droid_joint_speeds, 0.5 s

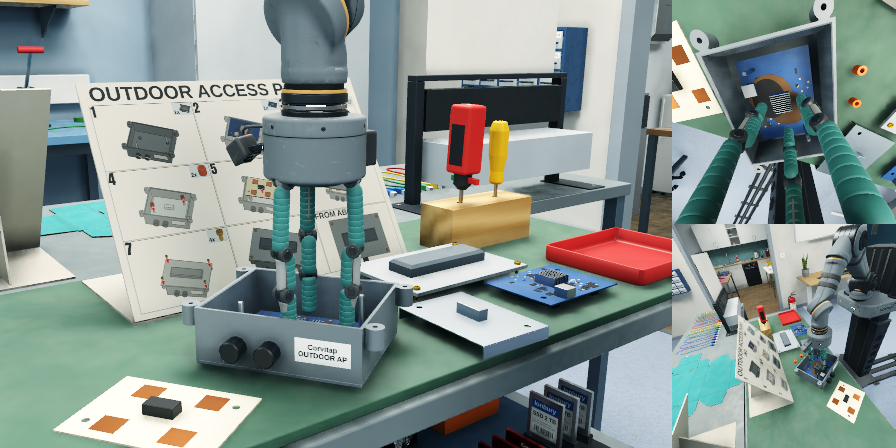R joints -55 27 40 106 -10 40 133, 479 303 59, 0 0 -100, 91 -42 0, 52. Torso joints 800. Camera -75 696 314, 77 -59 -24, -60 -80 1

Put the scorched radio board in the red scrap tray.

[-0.01, 0.01, 0.07, 0.00, 0.02, -0.09, 0.02, 0.59, 0.000]
